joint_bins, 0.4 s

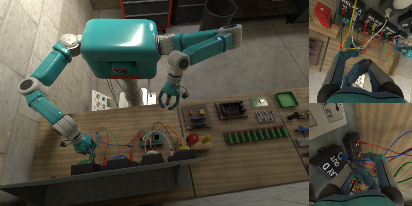R joints 85 42 -64 80 -100 72 96, 612 -110 1043, 39 26 -88, -74 66 -13, 0, tips 0 22 80, 16 0 123, 0 -7 98, -16 0 123. L joints 126 90 -93 129 -82 66 50, 424 249 1193, 58 -17 -80, 76 -24 60, 0, tips 0 -22 80, 15 0 123, 0 7 98, -15 0 123. Torso joints 444. Base. Camera 712 187 1860, -42 1 -91, 0 100 1

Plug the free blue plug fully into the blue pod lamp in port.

132 122 125 121 128 137 145 0 128 128 128 128 128 128 128 128 128 128 128 128 128 128 128 128 128 128 128 0 128 128 128 128 128 128 128 128 128 128 128 128 128 128 128 128
